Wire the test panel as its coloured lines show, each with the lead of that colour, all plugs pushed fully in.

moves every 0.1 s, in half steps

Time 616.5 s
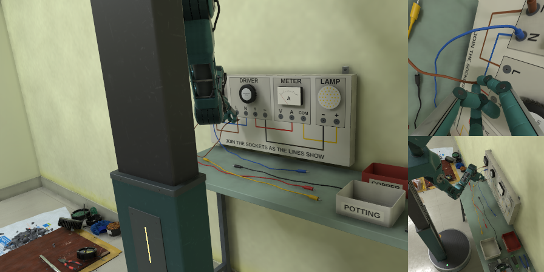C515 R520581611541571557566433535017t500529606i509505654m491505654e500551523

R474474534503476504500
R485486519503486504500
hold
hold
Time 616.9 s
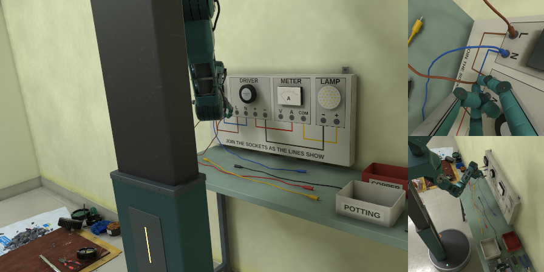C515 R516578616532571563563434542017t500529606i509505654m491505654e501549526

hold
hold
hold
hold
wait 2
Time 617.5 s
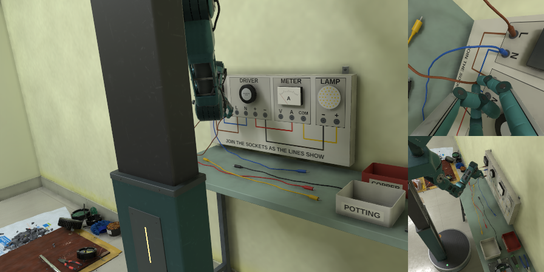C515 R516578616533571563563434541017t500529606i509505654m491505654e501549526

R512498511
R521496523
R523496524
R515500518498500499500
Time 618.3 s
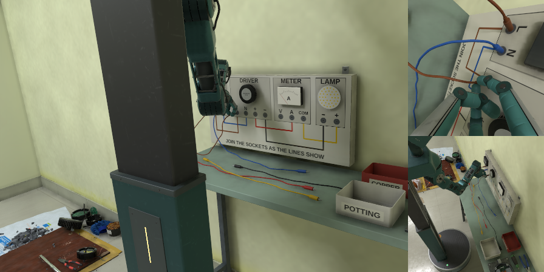C515 R521577621533571562563434542017t500529606i509505654m491505654e503546531

hold
hold
hold
hold
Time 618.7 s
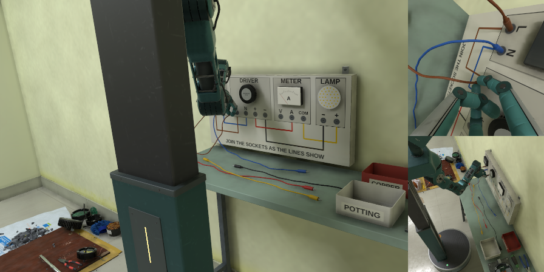C515 R521577621533571562563434542017t500529606i509505654m491505654e503546531

hold
R504500505497500498500
R505500507494500494500
R504500509486500485500
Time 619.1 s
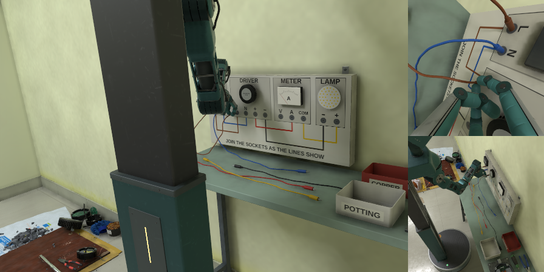C515 R521577621535572560561434544017t500529606i509505654m491505654e503546533

R502500508479500477500
R501498510475500472500
R501500510474500469500
R501500510474500469500
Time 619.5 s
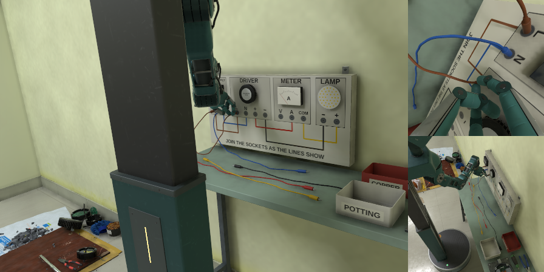C515 R522577622549573547547432556017t500529606i509505654m491505654e499541540

R501500507473500471500
R501500507479502477500
R502500505485502482500
R502500505492500491500
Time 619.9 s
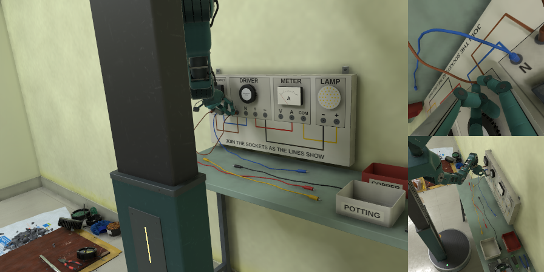C515 R521577623560571537538434565017t500529606i509505654m491505654e495535547

R504500505
hold
hold
Ri508505500m491505500
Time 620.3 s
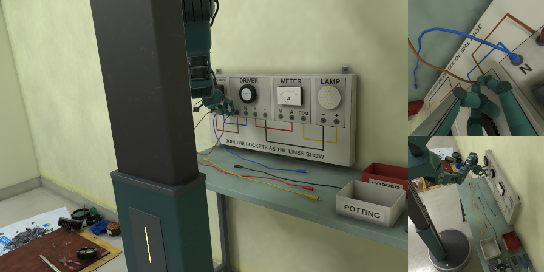C515 R521577623560571537537435566017t500529606i509505654m491505654e495534548

Ri510506499m490506499
hold
Ri508505500m491505500
Ri503501500m497502500
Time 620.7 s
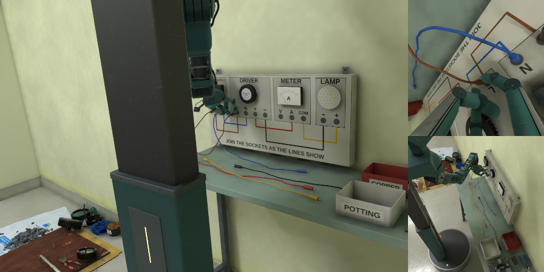C515 R522577623560571537537434566033t500529606i519511653m480511653e495534548

hold
Ri499499500m501499500
Ri499499499
R500500500
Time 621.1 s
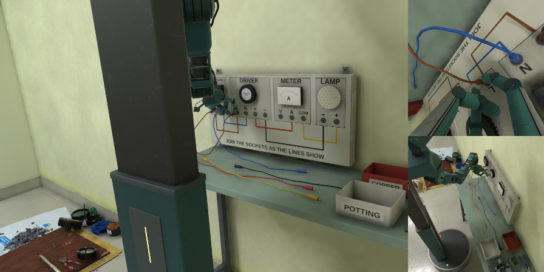C515 R522577623560571537537434566032t500529606i519511653m481511653e495534548

hold
hold
R497506496
R497510494
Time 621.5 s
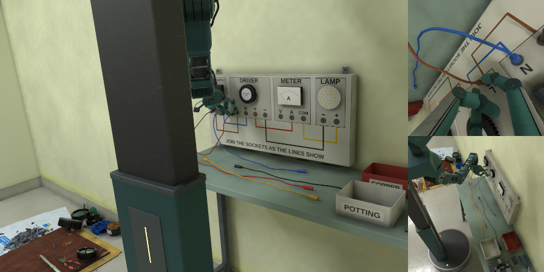C515 R522578623560571537537434566032t500529606i518511652m481511653e495534548

R497510494
hold
hold
hold
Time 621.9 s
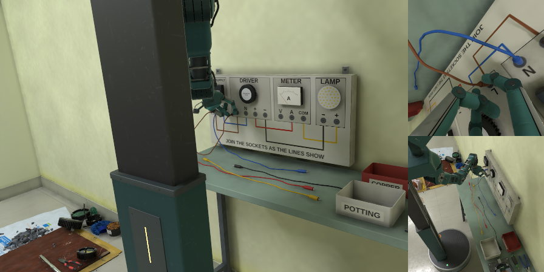C515 R521579622560571537537434566031t500529606i518511652m481511653e495535547

Ri489494500m512493499
hold
Ri489493498m512493498
hold
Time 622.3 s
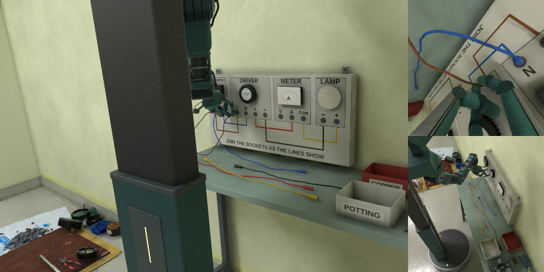C515 R521579622560571537537434566018t500529606i510506653m490506653e495535547

Ri492495497m508495497
Ri488493494m511494494
Ri485491492m514492492
Rt500500499i482490489m516491489
Ri481489487m518490487
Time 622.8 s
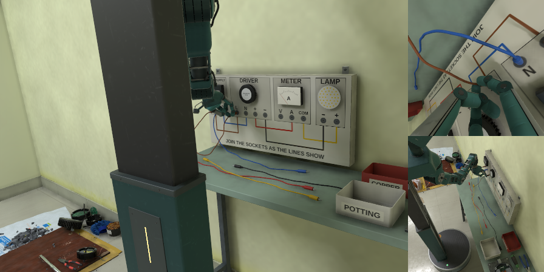C515 R521579622560571537537434566016t500529605i509505653m491505653e495535547

Ri480489487m519489487
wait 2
R500496500
R500492500
R503492504
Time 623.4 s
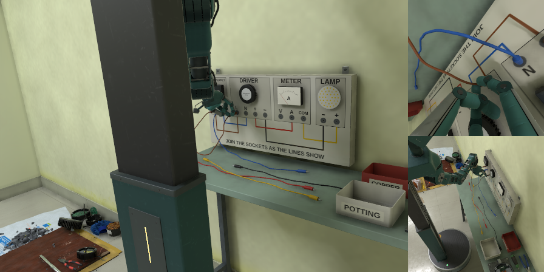C515 R521578622560571536537435566016t500529605i508505653m492505653e495535547

R507496508t500500502i496498498m504498498
R510498510t500501500i494496496m506496496
R513496514t500500499i491495494m508495495
R516498516t500500499i488493491m512493492
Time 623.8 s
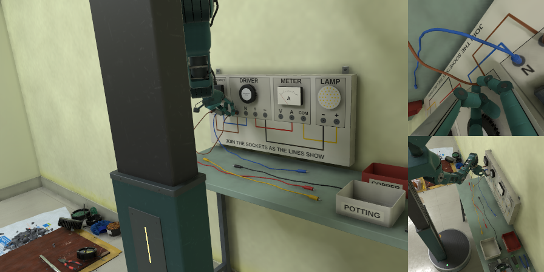C515 R522578623560571536537435566017t500530605i509505653m491505653e495534549

R517498519i485491490m515492491
R519500520t500500501i482490488m517490489
R522500522
hold
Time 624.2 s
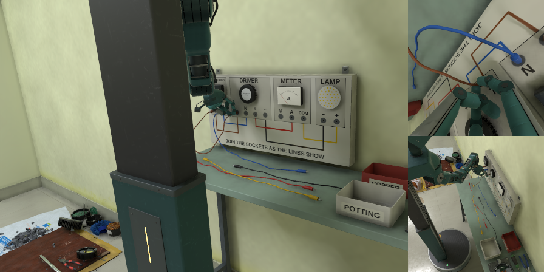C515 R523578624560572536538436567017t500530606i509505652m491505652e496532550

R514496517
R509498512t500500501i495497499m504498499
R505496507i492495498m507496498
R503498504t500500499i489494497m510494496
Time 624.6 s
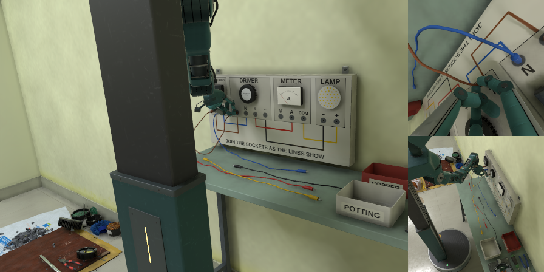C515 R523578624560571536537435566017t500529607i509505653m491505653e496533550

R500498500501500498500i486492495m513492494
Ri484491492m516491491
Ri482489488m519489488
hold
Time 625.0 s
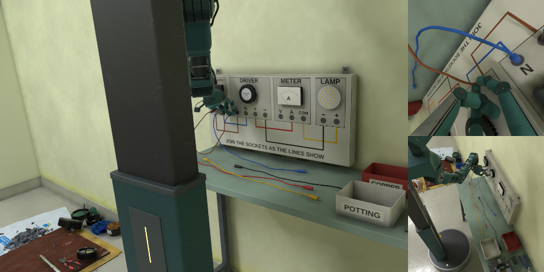C515 R522578624560571536537435566016t500529605i508505654m491505654e495533549

hold
Rt500500502i509505501m493504501
Ri510506500m490506500
Rt500500501i510506499m490506499
Ri510506500m490506500
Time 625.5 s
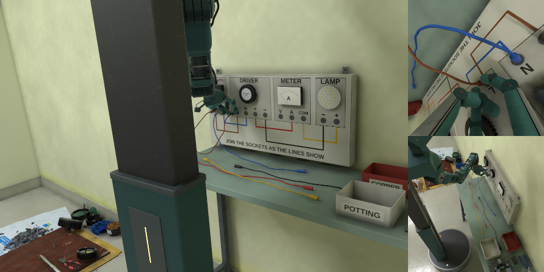C515 R523578624560571536537435566029t500529607i517510653m483510653e495533549

Rt500500499i504502500m497502500
Rt500500498i501500500
Ri498499499m502499499
hold
Rt500500501
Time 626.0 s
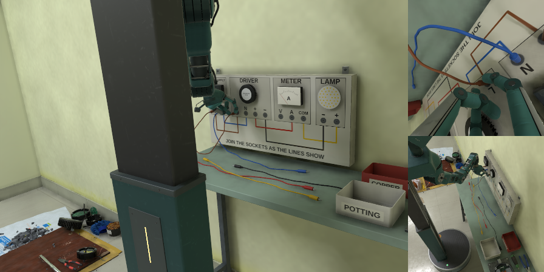C515 R523578624560571536537435566032t500530605i519511653m481511653e495533549

hold
hold
R483492486512500495500t500500501
R467484470523502488500
R460480452532506488500
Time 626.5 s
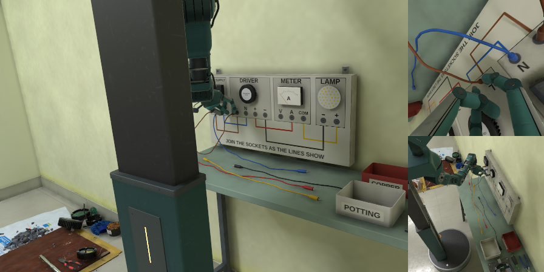C515 R520576621563566541535429561032t500530606i519511653m481511653e493538543

R467478445534512492500
R488486440531522499500
R507498442523530504500
R529512445514536508500
